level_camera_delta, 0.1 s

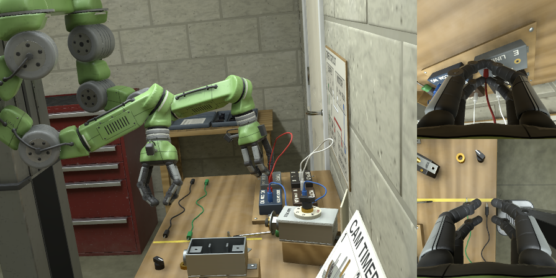R -165 442 1132, -4 93 -37, -99 0 11, 17, tips 18 -16 146, 18 16 147, -18 17 146, -18 -16 147. L 115 470 1362, 22 96 -14, 53 0 85, 0, tips 18 5 147, 18 -5 147, -18 -9 146, -18 7 146. Base. Camera 544, -3 25 97, 99 10 0

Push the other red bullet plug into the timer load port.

R500500500500500500501t500500500i500500500m500500500r500500500 L496519502501500502500t500485492i500523488m500521489r500480490 B500500500
